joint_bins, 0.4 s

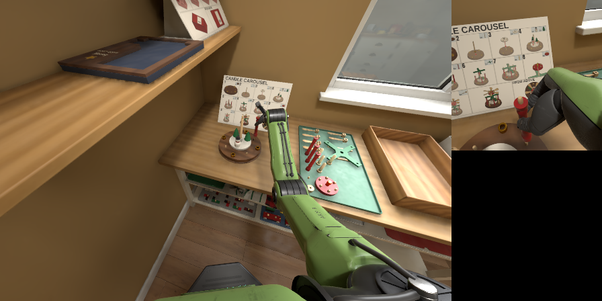R joints 44 9 72 -66 59, 757 -240 159, 46 38 -80, 64 -77 0, 4, tips 15 32 125, 16 59 126, 7 44 67, -10 41 59. Torso joints 668. Base. Camera 129 -8 642, 68 -6 -73, -9 -100 0

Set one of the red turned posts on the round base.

126 127 122 134 131 0 128 128 128 128 128 128 128 128 128 128 128 128 128 128 128 128
